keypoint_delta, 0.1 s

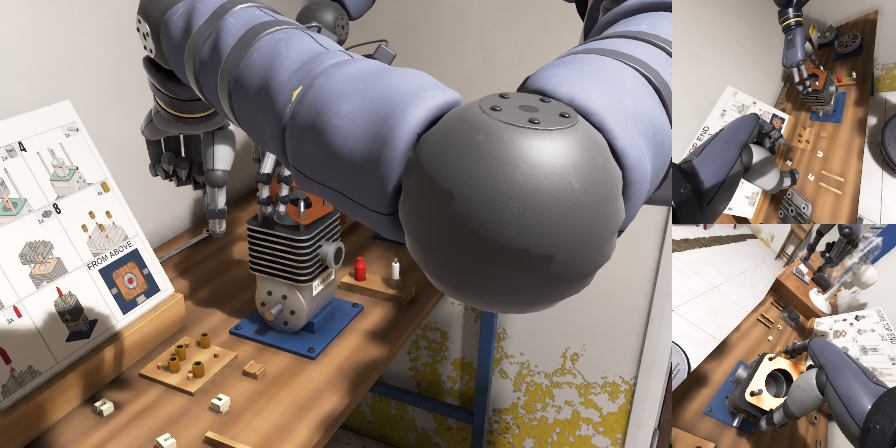R -56 372 911, 1 100 1, -48 1 -88, 96, tips 15 -11 123, 24 104 125, 6 106 125, -10 40 66, -22 39 60. L -122 285 650, 0 100 0, 28 0 -96, 25, tips 15 -19 125, 15 -74 126, 6 -43 74, -10 -40 66, -22 -39 60. Base. Camera 1380, -1 42 91, 100 1 0

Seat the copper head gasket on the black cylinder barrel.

R509501496487500506485499507t500500500i500500500m500501501r500500499l500500500 L500500500499500504501500495t500501500m500500500r500500500l500500500 B500500500
